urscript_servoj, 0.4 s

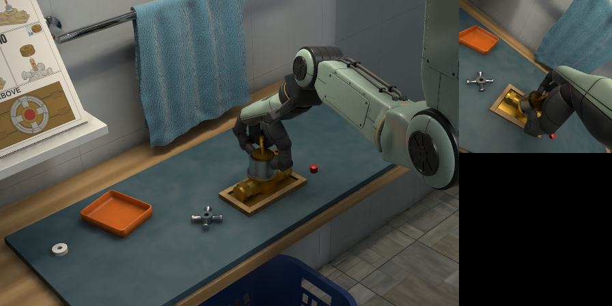R joints 37 -11 101 13 -55 -21, 445 -204 83, 0 0 -100, 94 -33 0, 28, tips 21 23 131, 22 88 130, 8 52 89, -13 48 79. Torso joints 786. Camera -98 792 814, 45 -72 -53, -87 -50 -6
servoj([0.6421, -0.1853, 1.7604, 0.2212, -0.9637, -0.3695])
rq_move(193)
set_thumb([0.021, 0.023, 0.131])
set_index([0.022, 0.088, 0.130])
set_middle([0.008, 0.052, 0.089])
set_ring([-0.013, 0.048, 0.079])
set_torso([0.786])

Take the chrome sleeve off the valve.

servoj([0.6402, -0.1908, 1.8327, 0.2103, -1.0284, -0.3503])
rq_move(230)
set_thumb([0.022, 0.031, 0.127])
set_index([0.023, 0.082, 0.128])
set_middle([0.008, 0.053, 0.082])
set_ring([-0.013, 0.048, 0.073])
